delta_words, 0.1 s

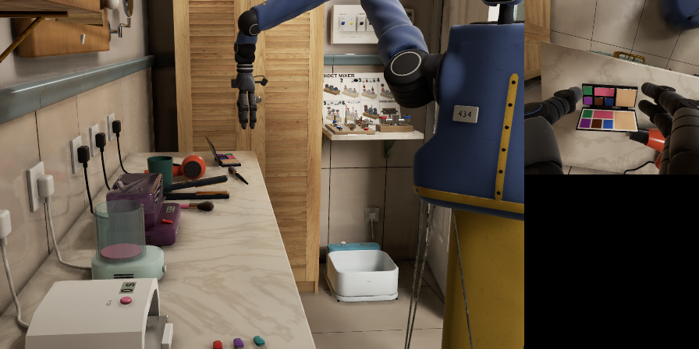R -64 289 2060, -1 100 0, 23 0 -97, 90, tips 0 -57 177, 15 55 178, -15 55 178. Base. Camera 441, 0 23 97, 100 0 0

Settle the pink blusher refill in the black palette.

done
